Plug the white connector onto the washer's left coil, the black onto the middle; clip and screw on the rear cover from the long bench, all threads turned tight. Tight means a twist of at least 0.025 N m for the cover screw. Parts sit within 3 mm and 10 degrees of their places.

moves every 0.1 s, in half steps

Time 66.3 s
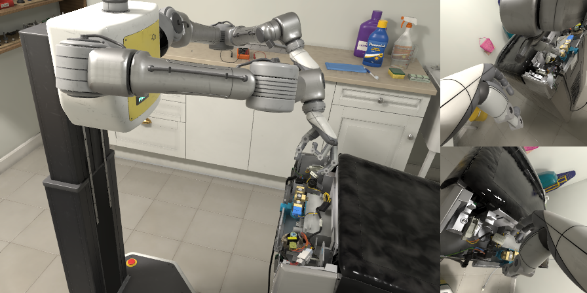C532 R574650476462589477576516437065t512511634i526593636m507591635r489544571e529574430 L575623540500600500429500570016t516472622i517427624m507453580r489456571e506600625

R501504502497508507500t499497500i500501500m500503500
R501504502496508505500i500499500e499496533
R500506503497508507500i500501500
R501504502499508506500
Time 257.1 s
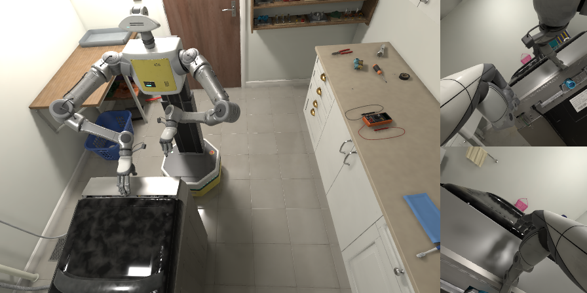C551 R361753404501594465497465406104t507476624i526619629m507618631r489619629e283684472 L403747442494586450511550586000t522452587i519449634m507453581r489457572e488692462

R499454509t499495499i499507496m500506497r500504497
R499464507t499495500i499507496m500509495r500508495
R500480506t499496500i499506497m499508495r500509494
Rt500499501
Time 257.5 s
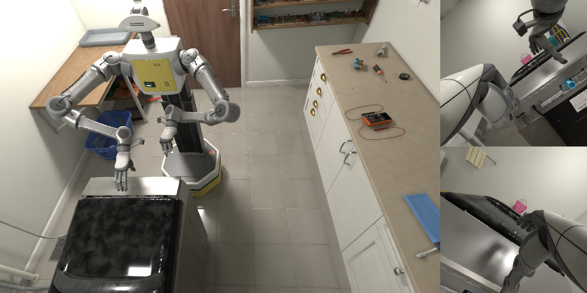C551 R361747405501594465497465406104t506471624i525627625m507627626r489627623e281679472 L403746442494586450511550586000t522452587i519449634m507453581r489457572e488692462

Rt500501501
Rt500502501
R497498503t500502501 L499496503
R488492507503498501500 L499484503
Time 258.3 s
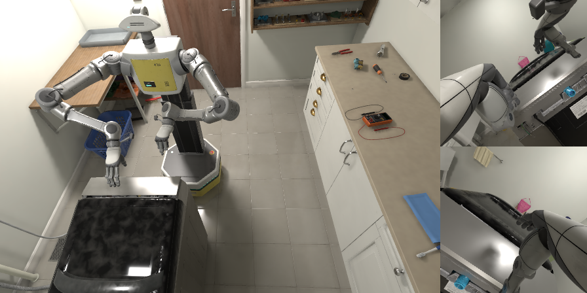C551 R349741411501596473505473404104t507473626i525628625m506628625r489629622e271671479 L398739439492587452517549586000t522452587i519449634m507453581r489457572e488686460

R412450544519484503500e427426570 L427498452509526494500
R414450543518484501500e435426575 L418512445509530494500
R414448543518484501500e440424582 L414516442510532494500
R415450545519484503500e451428582 L414518442510532494500
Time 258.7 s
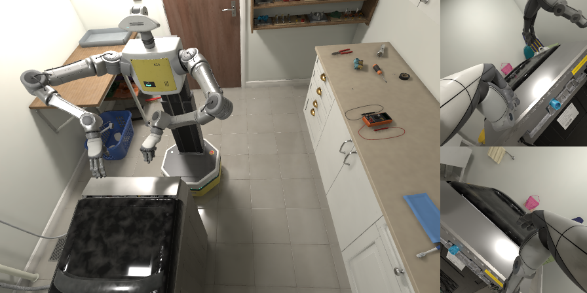C551 R330731420502599485517485403104t507473626i525628625m506628625r489629622e256655495 L380742427488591461537541583000t522452587i519449634m507453581r489457572e480678456

R416448544517484504500e460430583 L417516443509532494500
R418448543517484504500 L418516445509532496500
R421452540516484502500 L423516447509530496500
R441462530513488501500 L441512459507522497500e452492487
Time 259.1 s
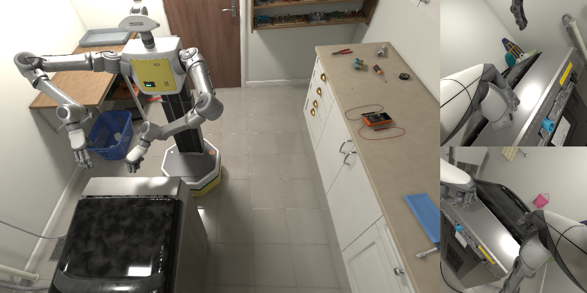C551 R313721429501600496529496404104t507473626i525628625m506628625r489629622e247642514 L363746416485594470556533576000t522452587i519449634m507453581r489457572e470675453

R464476519510494503500 L464508474504514499500
R487488510 L484504487
hold
R503496503
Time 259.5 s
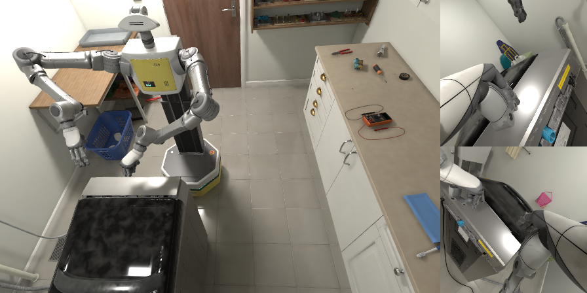C551 R310719431500600499530499405104t507473626i525628625m506628625r489629622e247638518 L360747413484595472559532574000t522452587i519449634m507453581r489457572e465674452

hold
hold
hold
L503498503
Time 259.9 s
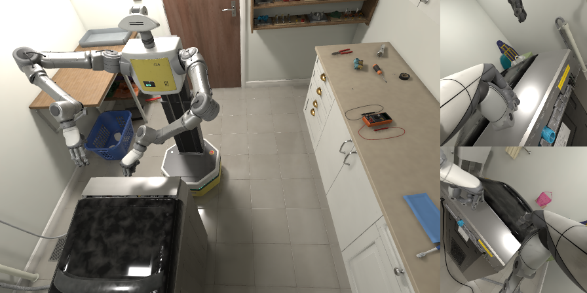C551 R310719431500600500530499405104t507473626i525628625m506628625r489629622e246638519 L359747413484595472559532574000t522452587i519449634m507453581r489457572e465674452

L505498502
hold
hold
hold
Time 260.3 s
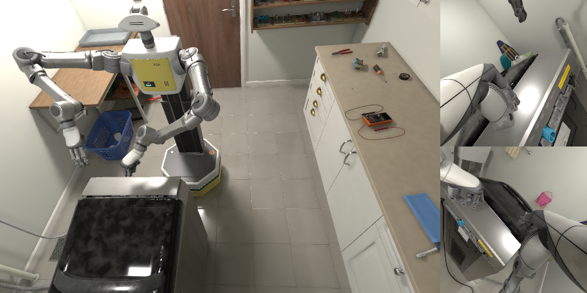C551 R310719431500600500530500405104t507473626i525628625m506628625r489629622e247638518 L360747413484595472559532574000t522452587i519449634m507453581r489457572e466674452

L502512499502502499500
L501526497
L503536497
L503538497
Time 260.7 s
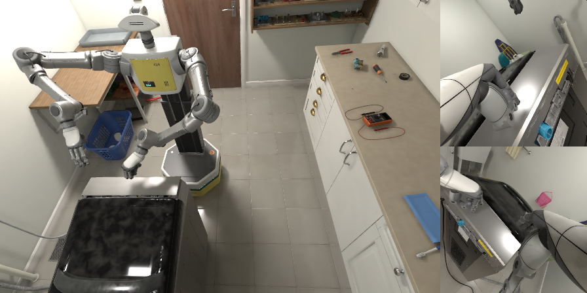C551 R310719431500600500530499405104t507473626i525628625m506628625r489629622e247638518 L360753412484595473560531574000t522452587i519449634m507453581r489457572e465678452

L504530499e496528501
L502520499e494518500
L502512499e498512501
L503514501e494514500
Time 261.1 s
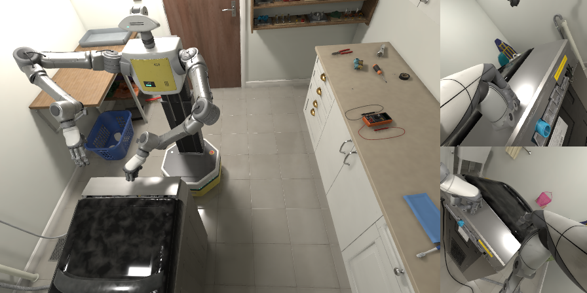C551 R310719431500600499530499405104t507473626i525628625m506628625r489629622e247638519 L360756412483595472560532574000t522452587i519450634m507453581r489457572e465682452

L502520499e496518501
L502524499e496518501
L502530499e496520501
L501534497i499497501e494524502
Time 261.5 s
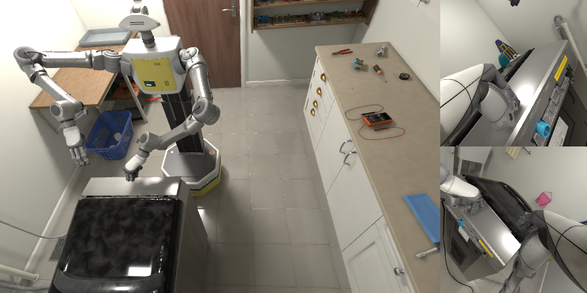C551 R310719431500600499530499405104t507473626i525628625m506628625r489629622e247638518 L360756411483594472559533573000t522453587i519451634m507453581r489457572e465683452

L503538497e494524502
L503540497
Li499496501
L503542497i499495502
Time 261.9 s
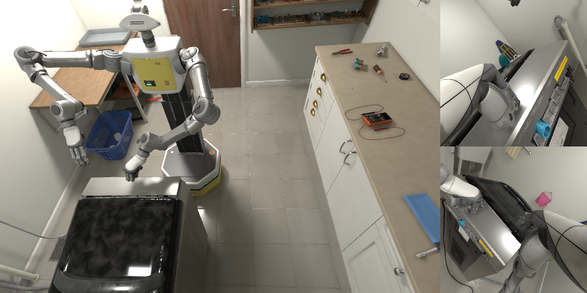C551 R310719431500600499530499405104t507473626i525628625m506628625r489629622e247638518 L360756411482594471559534573000t522453587i519451633m507453581r489457572e465683452

hold
hold
L502536499i499494502
L502530499
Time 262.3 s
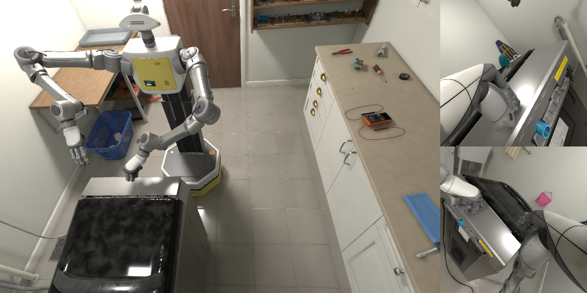C551 R310719431500600499530499405104t507473626i525628625m506628625r489629622e247638518 L360756411482594471559533573000t522452587i519450634m507453581r489457572e465683452

L503518501
L503502503i499493502
L502478506i499493502e501474497
L501456508e499460496
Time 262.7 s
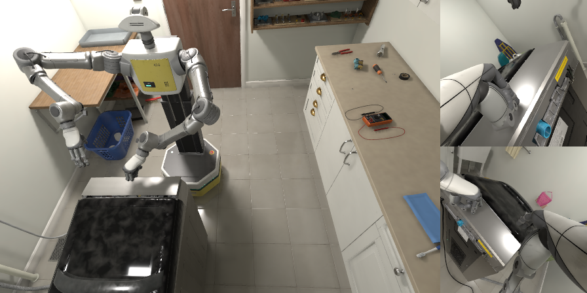C551 R310720430500600500530500405104t507473626i525628625m506628625r489629622e247638518 L360754411484595473560532574000t522452587i518447635m507453581r489457572e465681452

L501446513i500499500e501456497
L503454514i500501500e502462499
L504474509i500501500
hold
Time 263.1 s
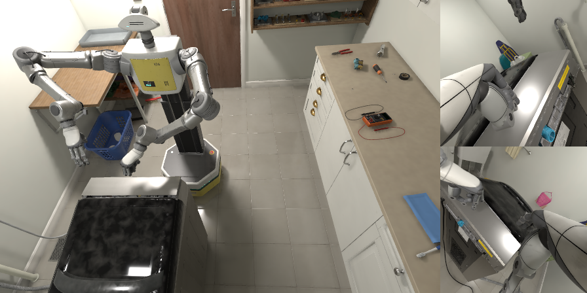C551 R310719431500600499530499405104t507473626i525628625m506628625r489629622e246638519 L360746414484595473560532574000t522452587i519448635m507453581r489457572e466673452

R502502499
hold
hold
Lt500500508i499491502
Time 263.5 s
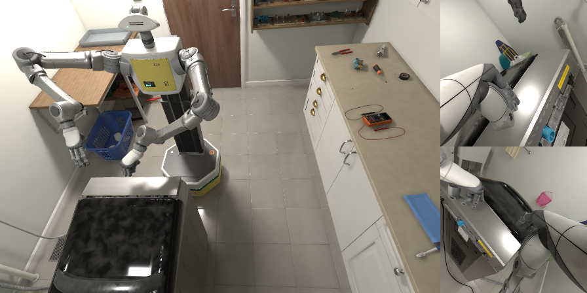C551 R310719431500600500530500405104t507473626i525628625m506628625r489629622e247638518 L360747413484595473560531574000t522452587i519449634m507453581r489457572e466673452

L503498503t496508531i497471505
Lt491533546i497456504
Lt488552537i499449498
Lt491547517i500464495
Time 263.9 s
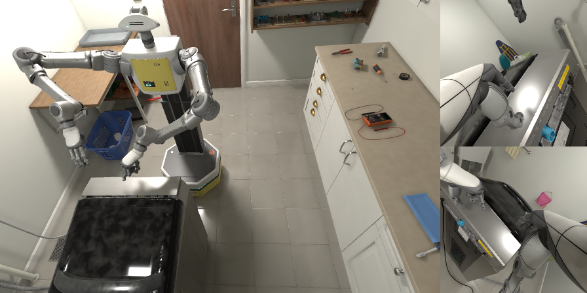C551 R310719431500600500530499405104t507473626i525628625m506628625r489629622e247638518 L360747413484595473560531574047t512490635i516402638m507453581r489457572e466673452

Lt495530501
hold
hold
hold
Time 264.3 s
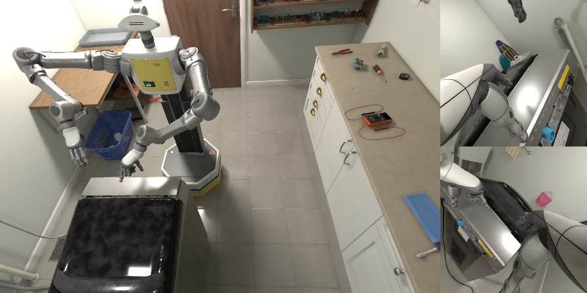C551 R310719431500600500530499405104t507473626i525628625m506628625r489629622e247638518 L360747413484595473560531574071t509509633i516392636m507453581r489457572e466673452

Rt500502501i498498502m500492502r499498500
Rt501506503i496493505m499461501r498475505
Rt501512506i493488508m499431480r498434492
Rt502514506i494486507m500432459r500422465
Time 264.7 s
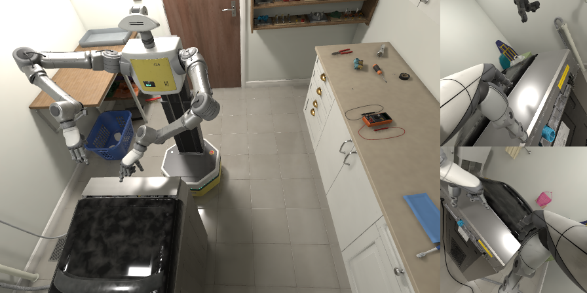C551 R310719431500600500530500405099t508482630i519621631m505573617r487581623e247638518 L360747413484595473560531574071t509510633i516392636m507453581r489457572e466673452

Rm502459457r502444448
Rt501506502i498494502r502478461
Rr501496483
Rm500499496r501499493
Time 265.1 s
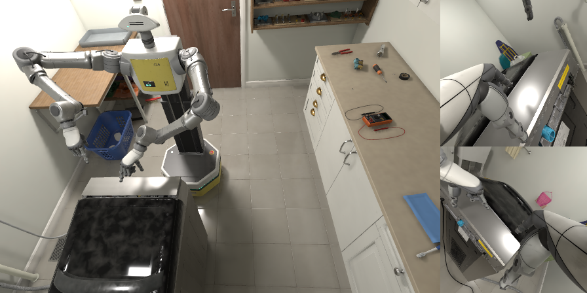C551 R310719431500600500530499405072t509490633i516610635m507547582r489543575e247638518 L360747413484595473560531574071t509510633i516392636m507453581r489457572e466673452

R503500503t501505501i500499500m500500498r500500496 L505498502t501496501i500499500
R507512501t501508501i500495501 L516498502t501493501i500502500
R513528499t502510501i500492500 L534498504504498499500t502490501i500506500
R525554497500502500500t502510500i500493499 L562496505507494497500t502490500i500509500e542478509
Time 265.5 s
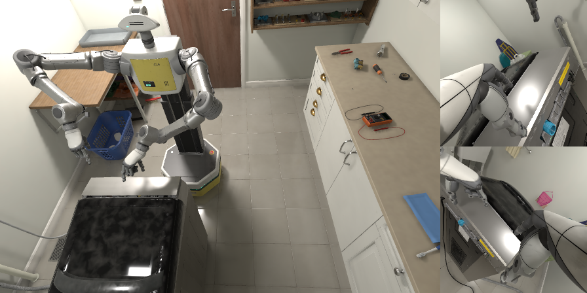C551 R311723430500600500530500405059t510499634i516601637m507547580r489543572e247639517 L364747414485595474559530575060t510501634i516397636m507453581r489457572e469673452

R533578496500504500500t502510499 L588496504509492496500t502491500i500510500e561468517
R535588497500504500500t502510496i500495499 L601496505511490496500t502491497i500510496
R533586497500504500500t503510493i500493497 L608498506513490495500t502490494i500510493
R527564498t503510490i500490493e513548458 L609496508513490495500t503490491i500510491e572464534
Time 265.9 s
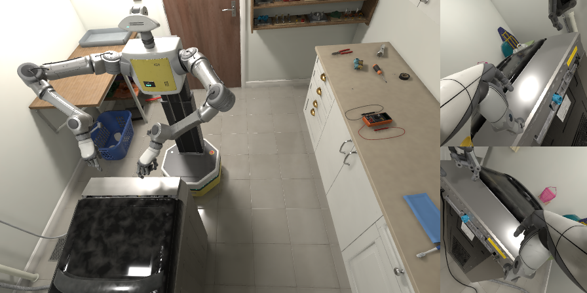C551 R318742429500600501527501404041t513513629i517593634m507547580r489543572e249651506 L386746415489598481555522581040t513488630i516411631m507453581r489457572e483667457

R517540500500502500500t503510492i500490490e512530471 L609496508514490492500t502490490i500509491
R509518501t502510495i500490491e507516484 L609496508514490492500t502490493i500510494
Rt501508498i500491495e503508492 L611496509515490494500t502491497i501510497
Ri501490498 L611496507513490495500i501510500
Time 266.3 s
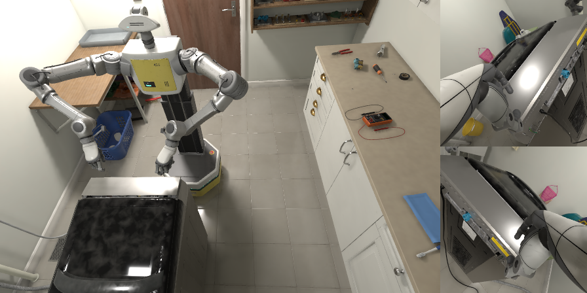C551 R319745429500600501527501404023t515524622i517580624m507547580r489543572e250655503 L409746417494599490549511586022t515476622i517423623m507453580r489457572e498658466

Ri501490500 L608496506512490493500t500496500i501511500
Rt500502500i501489500 L602498507512490493500t501497500i501507500
Rt501503500i501495500 L595498505512492493500t501496500i501505500e535464540
Rt501505500i501495500 L571496506509494496500t501494500i501504500e523468530
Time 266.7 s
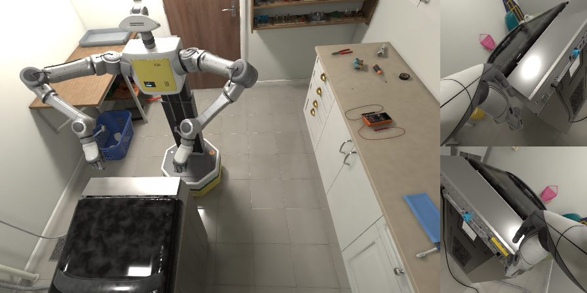C551 R320745429500600501527501404015t516527622i518569624m507547580r489543572e250655503 L430746418498600498544502590013t516472622i518432624m507453580r489457572e509652477

Rt501508500i500496500 L547496505506496498500i500503500
Rt501504500i500496500 L520498503t501495500
Rt501504500 L507500501501498497500t501495500
Ri500497499 Lt500498500i500503499
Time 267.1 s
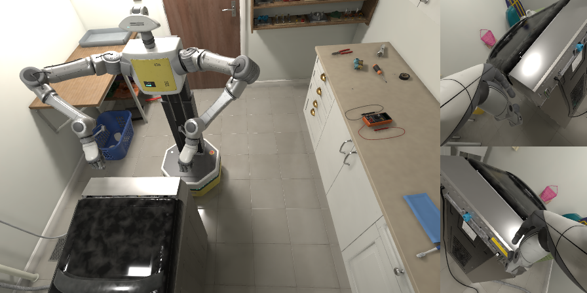C551 R319745429500600501527501404007t517533622i518566624m507547580r489543572e250655503 L434746419499600500542500591006t517466622i518434624m507453580r489457572e512649480

Rt501510497i502490495m500500498r500500497 L499498503t501490497i502511495m500500498r500499497
Rt500502500i500500499m499500500r500500499 Lt500499500i500501500m500499500r500500499
Rt500504499i500497499m499500500 Lm500500501
Rt500498502i499505503m500500501r500500501 L499498503m500500501r500500502
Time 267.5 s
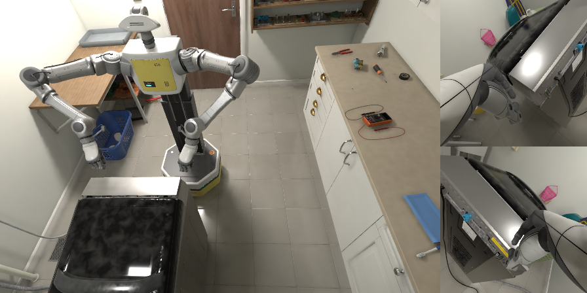C551 R319745429500600501527501404001t518538621i519562622m506547580r489543571e250655503 L434746419500600500542500591003t517463622i519436623m507453580r489457571e512649480

Rr500500501 Lt500501501r500500501
L498498501i500499500
Rt500499500
hold
hold
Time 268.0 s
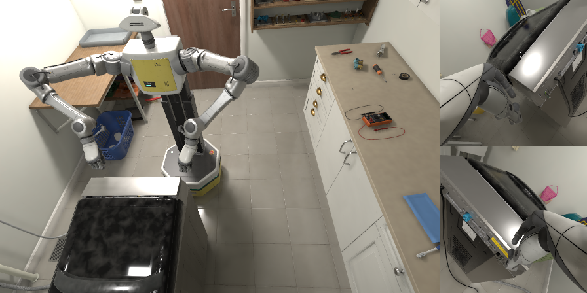C551 R319745429500600501527501404003t517536622i519565624m507547580r489543571e250655503 L434746418500600500542500591003t517464622i519435624m507453580r489457571e511649480

Le504514499
Le517536506
Le526554511
Le527560513
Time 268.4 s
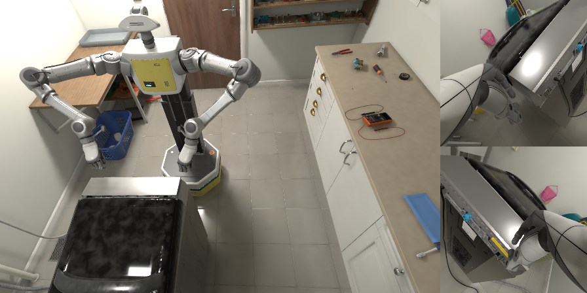C551 R319745429500600501527501404004t517536622i519565624m507547580r489543571e250655503 L434745418500600500542500591003t517464622i519435624m507453580r489457571e515655481

Le522560511
Le520566512
L499498503e517564510
Le513568510
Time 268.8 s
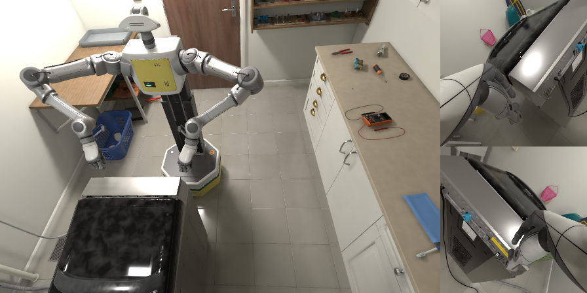C551 R319745429500600501527501404004t517536622i519565624m507547580r489543571e250655503 L434745419500600501542500591003t517464622i519435624m507453580r489457571e519668484

Le508572510
Le507576512
Le503576512
Le499582513
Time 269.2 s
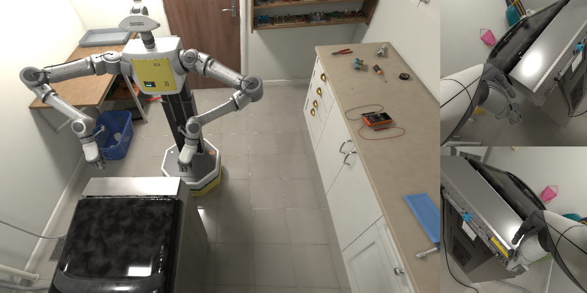C551 R319745429500600501527501404004t517536622i519565624m507547580r489543571e250655503 L434745418500600501542500591003t517464622i519435624m507453580r489457571e521683487

Le492588512
Le489592515
Le487572510
L501498502
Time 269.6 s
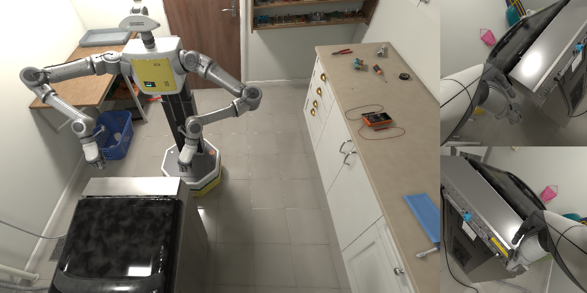C551 R319745429500600501527501404004t517536622i519565624m507547580r489543571e250655503 L434746419499600501542500591003t517464622i519435624m507453580r489457571e520700491

hold
hold
hold
Re499512498
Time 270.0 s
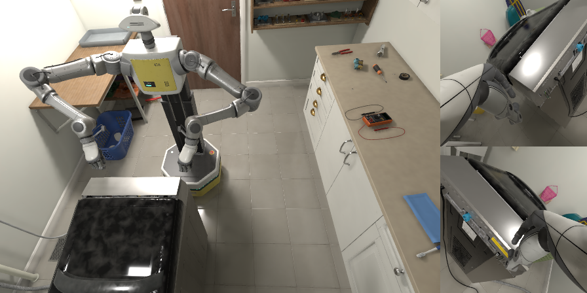C551 R319745429500600501527501404004t517536622i519565624m507547580r489543571e250655503 L434745419500600500542500591003t517464622i519435624m507453580r489457571e520700491

Re490538506
Re482554514
Re486560512
Re486566514
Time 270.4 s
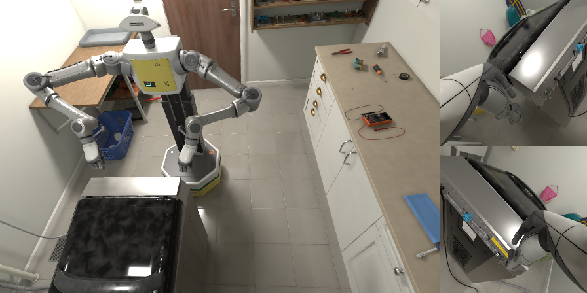C551 R319745429500600501527501404004t517536622i519565624m507547580r489543571e247664506 L434745419500600500542500591003t517464622i519435624m507453580r489457571e520700491

Re488568513 Le496506495
Re492568512 Le495504498
Re497570510
Re497574514
